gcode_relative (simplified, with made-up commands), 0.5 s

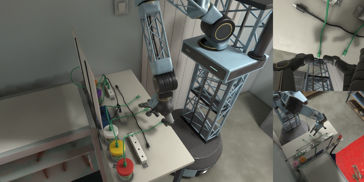R 495 168 918, -10 -11 -99, 20 -98 8, 24, tips 0 -25 158, 30 125 157, 0 23 160, -30 119 162. Camera 910 665 1678, -36 -65 -67, -88 47 1

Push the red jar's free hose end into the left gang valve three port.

G91 G1 X-27.7 Y-14.3 Z-33.2 A-0.3 B6.4 C2.7 S24.4
